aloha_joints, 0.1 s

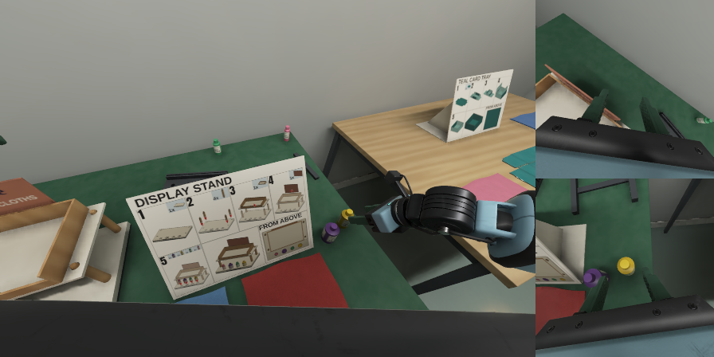R joints 94 74 -94 130 -124 50 -146, 440 -267 913, 45 28 -85, 52 -85 -1, 60. L joints 132 93 -90 115 61 -90 63, 433 592 1154, 49 45 -75, 71 -70 4, 55. Torso joints 458. Base. Camera 160 2 1373, 67 1 -74, 2 -100 0
[2.300, 1.625, -1.570, 2.008, 1.070, -1.577, 1.098, 0.50, 1.640, 1.288, -1.641, 2.262, -2.162, 0.868, -2.541, 0.54, 0.458, 0.000, 0.000, 0.000]

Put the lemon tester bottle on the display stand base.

[2.290, 1.642, -1.565, 2.046, 1.041, -1.523, 1.031, 0.52, 1.602, 1.305, -1.655, 2.251, -2.215, 0.788, -2.568, 0.54, 0.458, 0.000, 0.000, 0.000]
